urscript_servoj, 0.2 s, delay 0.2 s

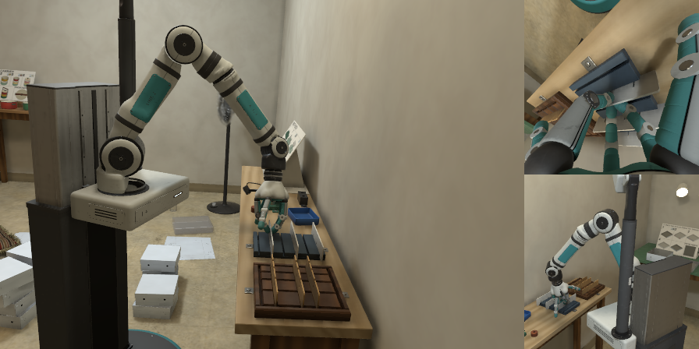R joints -32 21 119 -27 46 30, 475 163 51, 12 -31 -94, 93 36 0, 3, tips 0 -7 146, 112 -36 129, 6 8 145, -7 9 145, -112 -36 129. Torso joints 596. Base. Camera 798 -960 551, -30 92 -27, 94 33 7
servoj([-0.5545, 0.3750, 2.0806, -0.4650, 0.8030, 0.5295])
rq_move(251)
set_thumb([0.000, -0.007, 0.146])
set_index([0.112, -0.036, 0.129])
set_middle([0.006, 0.008, 0.145])
set_ring([-0.007, 0.009, 0.145])
set_little([-0.112, -0.036, 0.129])
set_torso([0.596])
set_base([0.000, 0.000, 0.0000])

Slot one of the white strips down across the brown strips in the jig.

servoj([-0.5486, 0.3400, 2.0833, -0.4512, 0.8212, 0.4970])
rq_move(255)
set_thumb([0.000, -0.001, 0.143])
set_middle([0.002, 0.004, 0.142])
set_ring([-0.003, 0.004, 0.141])
